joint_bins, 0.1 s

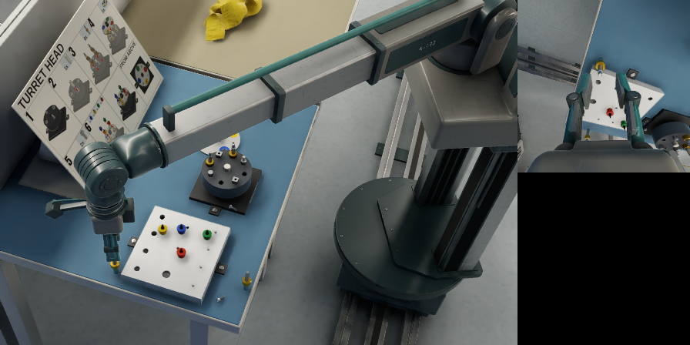R joints -28 90 211 211 0 -90 28, 830 411 891, 0 0 -100, 0 -100 0, 34. Torso joints 622. Camera 724 1187 2065, -13 -62 -78, -99 12 7

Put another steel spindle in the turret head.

128 128 128 128 128 128 128 90 128
